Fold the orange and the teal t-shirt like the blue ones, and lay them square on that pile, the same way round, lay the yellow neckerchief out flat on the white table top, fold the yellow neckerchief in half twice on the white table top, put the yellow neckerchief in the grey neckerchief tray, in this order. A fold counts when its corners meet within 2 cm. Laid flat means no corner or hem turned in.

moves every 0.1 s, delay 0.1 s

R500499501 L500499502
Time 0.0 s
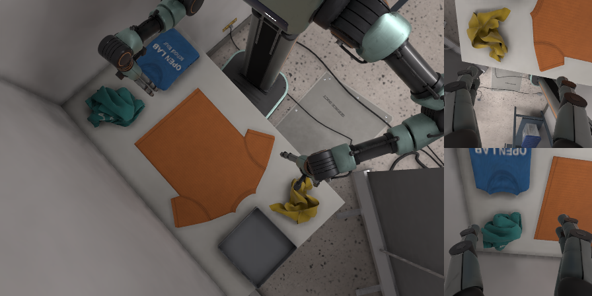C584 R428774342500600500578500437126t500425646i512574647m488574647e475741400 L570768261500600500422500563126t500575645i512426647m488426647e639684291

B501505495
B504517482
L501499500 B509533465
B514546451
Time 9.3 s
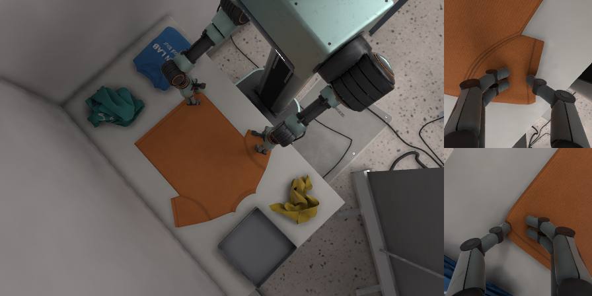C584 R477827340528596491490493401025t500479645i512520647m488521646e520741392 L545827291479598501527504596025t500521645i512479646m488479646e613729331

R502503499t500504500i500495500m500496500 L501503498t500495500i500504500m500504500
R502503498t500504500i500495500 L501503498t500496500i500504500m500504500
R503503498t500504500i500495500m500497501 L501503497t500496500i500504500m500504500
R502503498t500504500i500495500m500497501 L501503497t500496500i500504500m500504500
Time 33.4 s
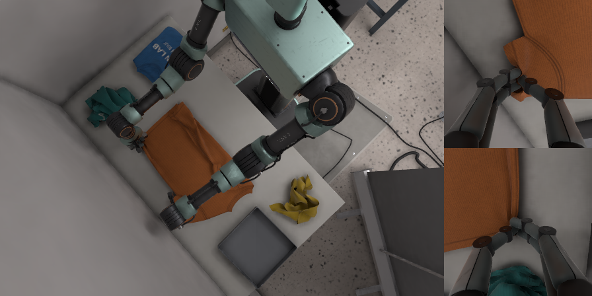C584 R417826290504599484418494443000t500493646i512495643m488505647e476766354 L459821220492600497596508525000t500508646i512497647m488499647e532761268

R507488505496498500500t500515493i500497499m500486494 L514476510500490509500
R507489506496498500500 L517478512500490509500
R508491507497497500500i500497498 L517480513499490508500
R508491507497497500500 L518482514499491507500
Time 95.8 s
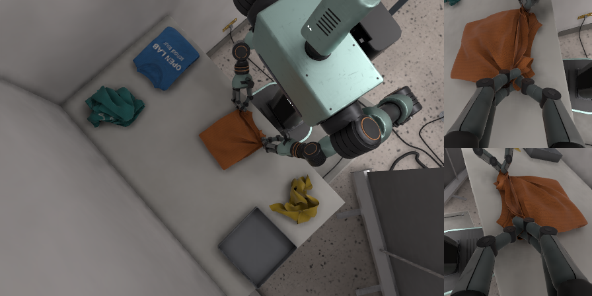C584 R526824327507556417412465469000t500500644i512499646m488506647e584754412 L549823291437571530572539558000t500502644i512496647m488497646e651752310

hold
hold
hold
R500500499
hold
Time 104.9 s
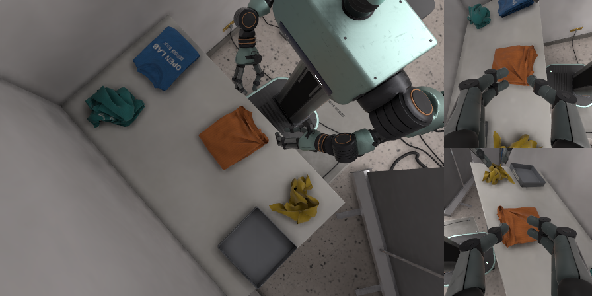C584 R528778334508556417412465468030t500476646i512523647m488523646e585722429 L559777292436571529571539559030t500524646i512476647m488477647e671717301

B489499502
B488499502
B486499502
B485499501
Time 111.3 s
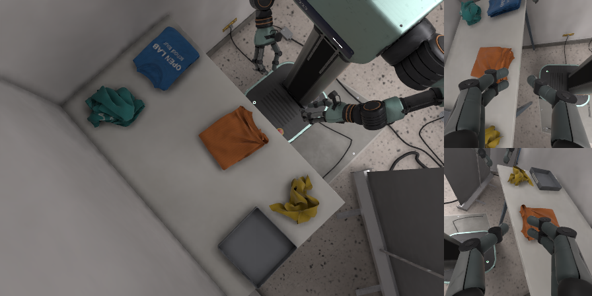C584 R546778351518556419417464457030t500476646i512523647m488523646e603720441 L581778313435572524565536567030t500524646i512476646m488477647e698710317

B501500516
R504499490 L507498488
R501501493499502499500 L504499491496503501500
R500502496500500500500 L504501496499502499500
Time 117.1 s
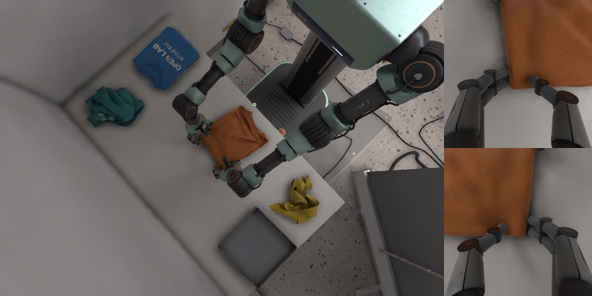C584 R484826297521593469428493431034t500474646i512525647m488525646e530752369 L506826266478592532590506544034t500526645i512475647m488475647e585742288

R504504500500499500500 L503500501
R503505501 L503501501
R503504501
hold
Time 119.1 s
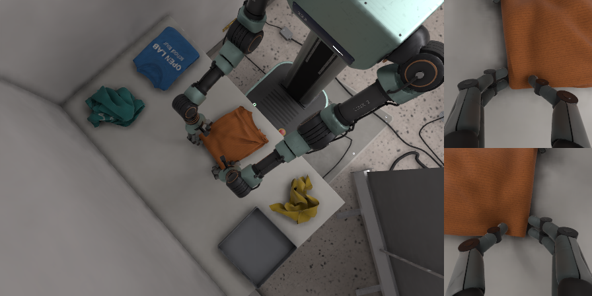C584 R484826297522593469429494430034t500474646i512525647m488525646e529752369 L505826266478592532590506544034t500526645i512475647m488475647e583740286

hold
Rt500498500
R504504501
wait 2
Rt500504500i500495500m500495500 L505500503t500496500i500505500m500505500
R504504501t500505500 L506501503
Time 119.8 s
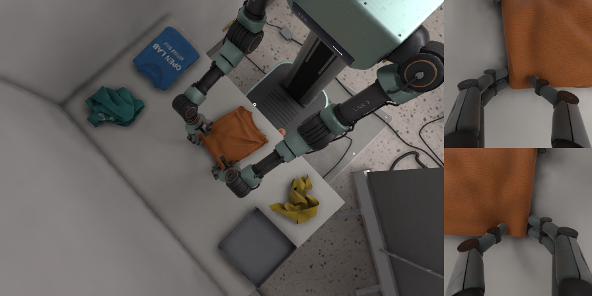C584 R484826297522593469428494430034t500474645i512525647m488525646e530752369 L505827266478592532590506544034t500526645i512475647m488475647e583740286

R505504502i500495500 L507501503t500496500i500505500m500505500
R505503502t500505500i500495500m500495500 L507501503t500496500i500505500m500506500
R505503502t500505500i500495500m500495500 L507501503t500496500i500505500m500505500
R505504502i500495500 L507501503t500496501i500505500m500506500
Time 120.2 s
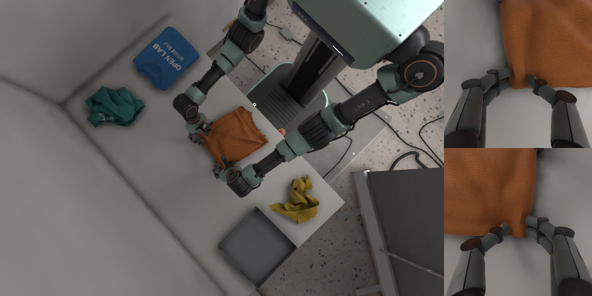C584 R484826298522593469428494430025t500479645i512520647m488521647e530753370 L506827266478592532590506544025t500522645i512480647m488480647e584741287

R506504502t500504500i500495500m500495500 L507501503t500496501i500505500m500506500
R506504502t500504500i500494500m500495500 L507501503t500496501i500505500m500506500
R506504502t500504500i500494500m500495500 L507502503t500495500i500506500m500506499
R505504502t500504501i500494500m500495500 L507502503t500495500i500506500m500507499
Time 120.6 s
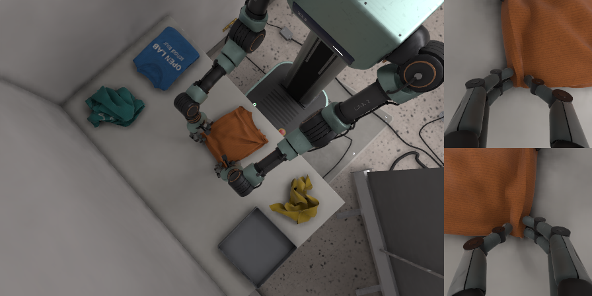C584 R485826299522593469428494430015t500483645i512515647m488516647e531753371 L507827267478592532590506544016t500518646i512485647m488485647e586743288

R505504502t500504501i500494500m500494500 L507503503t500495500i500506499m500507499
R506504503t500504500i500493499m500494499 L507503503t500495500i500507499
Rt500505500i500493499m500493499 L506502503t500499500i500508499m500507499
R505505502t500506500i500492499m500492499 Lm500507499
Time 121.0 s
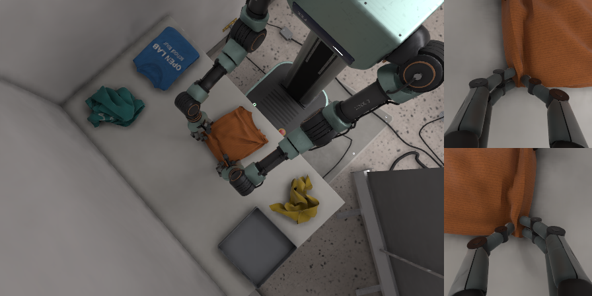C584 R486826299522593469428493430008t500487646i512510648m488513648e532754371 L508827267478592532590506544008t500514646i512488648m488489647e587744289

Rt500501500m500497499 L505503502i500508499m500508499
Ri500492499 Li500509499m500508499
Rt500510496i500491496m500490496 Lm500508499
Rt500521490i500483491m500481492 Lt500492497i500509496m500508496
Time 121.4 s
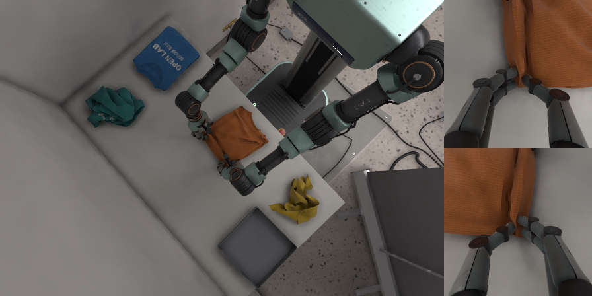C584 R486826300522592469428493430006t500487646i512507649m488513648e533754372 L508826267478592531590507544006t500515646i512492649m488493648e587745290

R504504501t500530483i500476485m500474487 L506504502t500480491i500517491m500517491
R504504501t500530482i500475485m500474487 Lt500470484i500524486m500524486
Lt500469483i500524486m500525486
Rt500528483
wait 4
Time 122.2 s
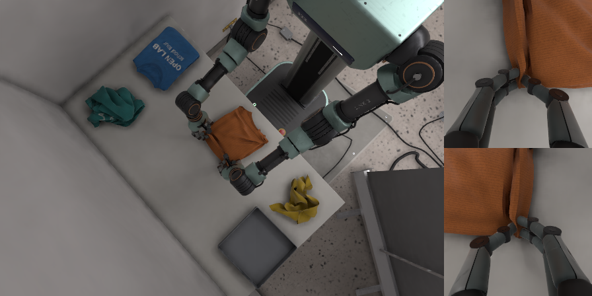C584 R486826300522592469428493430000t500491645i512506647m488509647e533754372 L508827268478592532590507544001t500513645i512495647m488495647e587745290

hold
hold
hold
hold
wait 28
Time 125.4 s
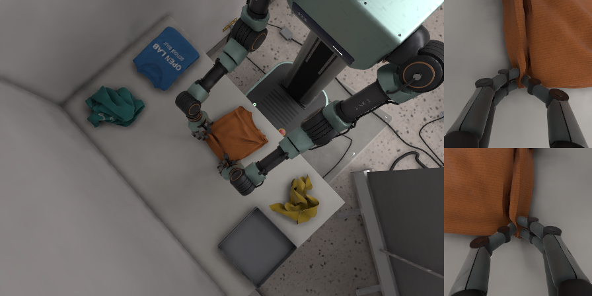C584 R486826300522592469428493430000t500491645i512506647m488509647e533754372 L508827268478592532590507544001t500513645i512495647m488495647e587745290

hold
hold
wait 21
R504502501501500499500 L505501501
R504499501501501499500 L505498501501498499500
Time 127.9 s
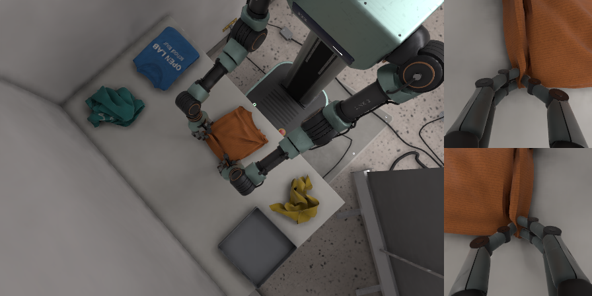C584 R486826300522592469428493430000t500491645i512506647m488509647e533754372 L508827268478592532590507544001t500513645i512495647m488495647e587745290

R503494501500503499500 L505493501502497498500
R504489501499505499500 L505487501503495497500
R504482501499507499500 L504480500504494496500
R504477501499508498500i500476486 L503475500505493495500
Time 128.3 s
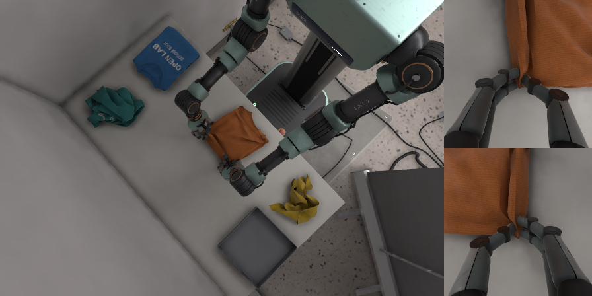C584 R486823300522592467425494434000t500491645i512506647m488507646e534755373 L508824268479592533588503547001t500513645i512495647m488495647e588746290

R503475500499507499500 L503473499506492496500
R502474500498506499500 L502472499506493497500
R500474498498502501500 L501473499505494498500
R497474498498498503500 L499473499504495499500
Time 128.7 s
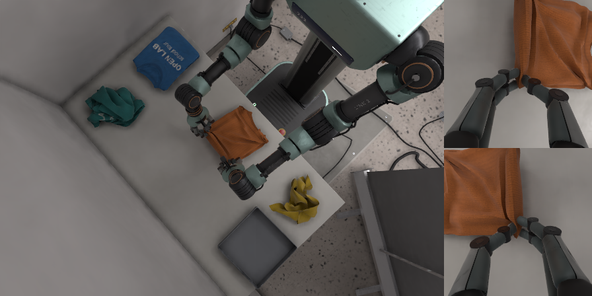C584 R486813300520591463418494443000t500491645i512506647m488507646e537756375 L509813268481591538583494556001t500513645i512495647m488495647e588746290

R495474496499496504500 L498474499504496500500
R493474495499496504500 L496473498503496500500
R492475494499496504500 L496474498503496500500
R491476494500495505500 L495475499504495500500
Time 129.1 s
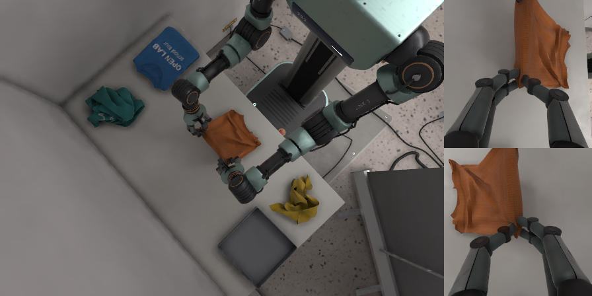C584 R483802299517591462421489440000t500491645i512506647m488507646e537756374 L507802267479589541579491560001t500513645i512495647m488495647e588745290

R489476494502494507500 L494476499504494500500
R488477493503494507500 L494477499504493500500
R487479492503494507500 L493479499503493500500
R486479491504494507500 L491479499503492501500
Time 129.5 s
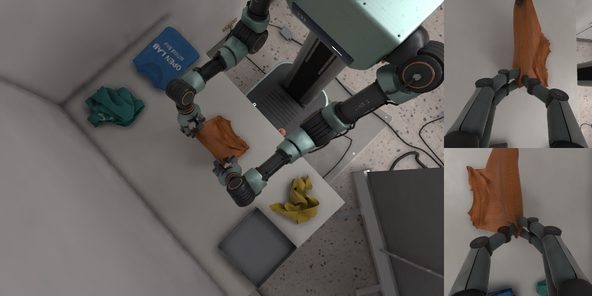C584 R477792297512592464426484435000t500491645i512506647m488507646e533753369 L503792267476587543575488566001t500513645i512495647m488495647e586743289

R485481491504494508500 L490481499504492501500
R484482490504494508500 L490482499504492500500
R485485491504494508500 L491484499504492501500
R484485490504494509500 L491485499504491502500
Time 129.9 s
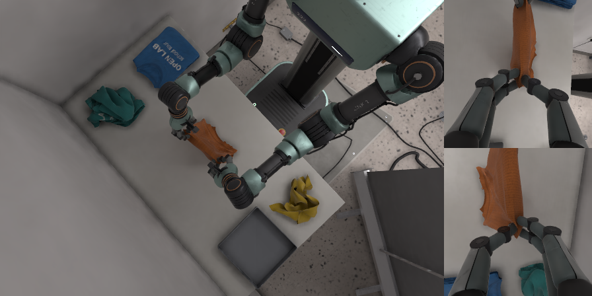C584 R470783294505595469433481428000t500491645i512506647m488507646e528749362 L498784267471585544567485573000t500513645i512495647m488495647e584741287

R485487490504493509500 L491487499504491502500
R484487489504493509500 L490487499504491502500
R483488489504493509500 L489488499504490502500
R483490490504494509500 L489489499504490503500
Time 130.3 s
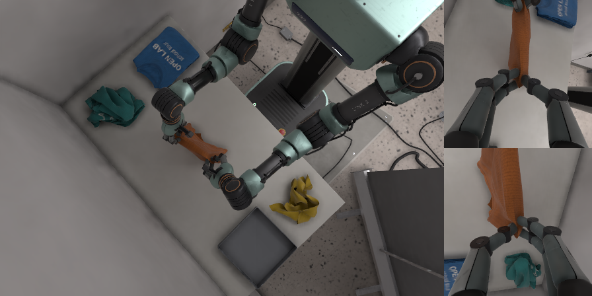C584 R462777290497597475443477421000t500491645i512506647m488507646e524743356 L493778267464582544558483579000t500512645i512495647m488495647e583740287

R486492491503495508500 L491491499504492502500
R489495493502496506500 L494494500503494502500
R493497495502497504500 L496496500502496501500
R496498497501498503500 L499498500501497501500
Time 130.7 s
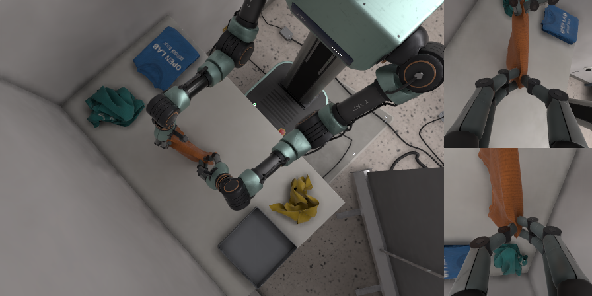C584 R455773286489597478451475416000t500492645i512506647m488507646e521738352 L488774266457579544550480585000t500512645i512495647m488495647e582739287

L501499499
hold
hold
hold
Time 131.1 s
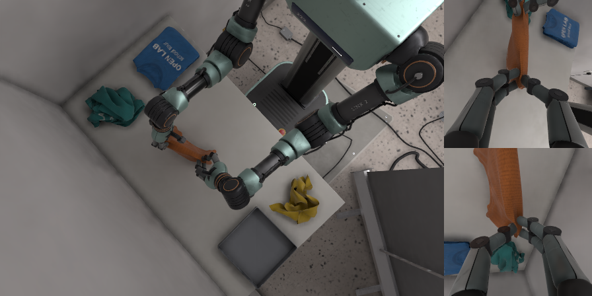C584 R453773286487597479453475416000t500492645i512506647m488507646e520737351 L486773267456579543548480586000t500512645i512495647m488495647e581739287

R503501499501499501500
hold
hold
hold
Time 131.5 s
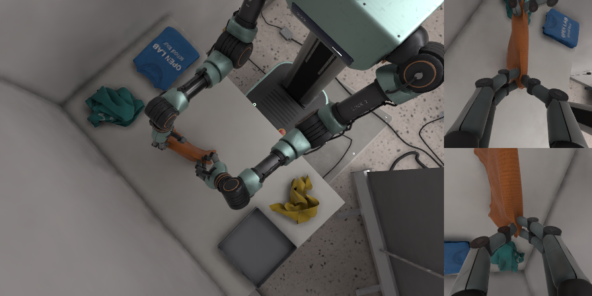C584 R453773286487597479453475415000t500492645i512506647m488507646e520737351 L486773267456579543548480586000t500512645i512495647m488495647e581739287

R503498500 L503497499
R503491500e479487509 L503490499e483477501
R503482499e479478509 L503481499e483468501
R503476499e479472509 L503475500e483463501
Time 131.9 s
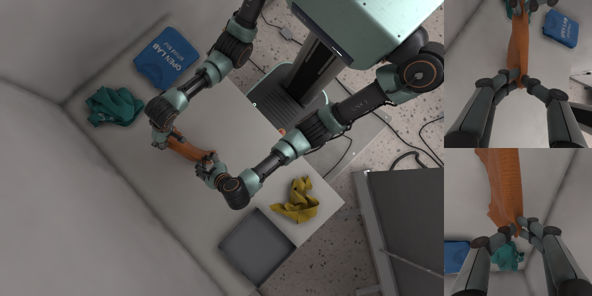C584 R453771286487597479453475415000t500492645i512506647m488507646e520736351 L486772266456579543548480586000t500512645i512495647m488495647e581738287

R503475500e479473509 L504475500e483463501
R503477500e478473509 L503476499e483463501
R503481499e479474510 L503480499e483464500
R503487499e479476511 L503486499e484465501
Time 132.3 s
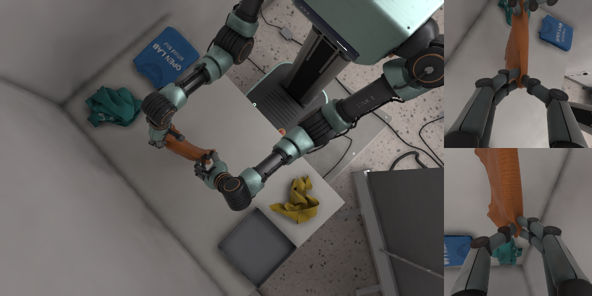C584 R453761286486597479453475415000t500492645i512506647m488507646e520727351 L487761267456579543548480585000t500512645i512495647m488495647e581729287

hold
L503500499
hold
hold
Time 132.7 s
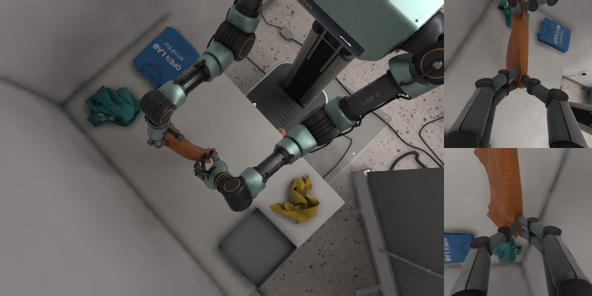C584 R453758286487597479453475415000t500492645i512506647m488507646e520722351 L487758267456579543548480585000t500512645i512495647m488495647e582724287

hold
hold
hold
hold
hold
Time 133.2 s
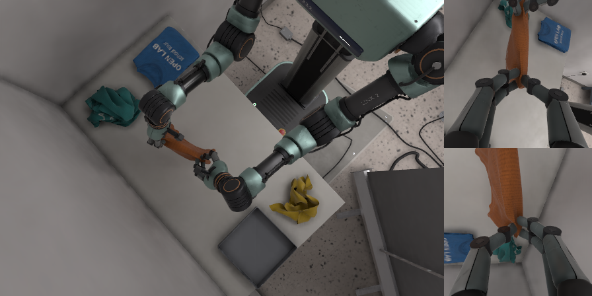C584 R453757286487597479453475415000t500492645i512506647m488507646e520722351 L486758267456579543548480586000t500512645i512495647m488495647e582724287

hold
hold
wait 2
R503501499 B500497498
B500488491
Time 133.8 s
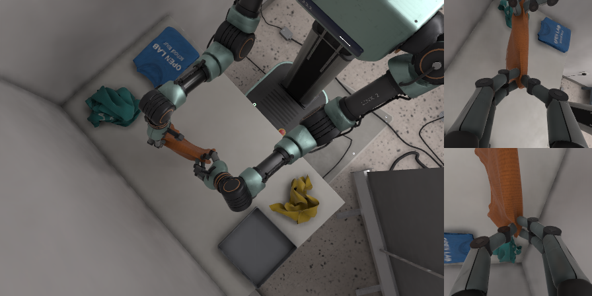C584 R453757286487597479453475415000t500492645i512506647m488507646e520722351 L486758267456579543548480585000t500512645i512495647m488495647e582724287

B498474482
B497460472
B496449465
B496440460
